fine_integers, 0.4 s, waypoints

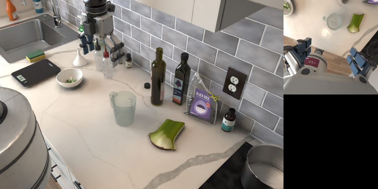R 415 -122 1278, 1 0 -100, 0 -100 0, 120. Camera -92 -678 1738, 61 47 -64, 61 -79 0
41484,-12197,127767,-31374,51,-195,11983

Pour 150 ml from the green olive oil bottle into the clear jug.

44291,-12563,124767,-31062,1361,-3059,11986
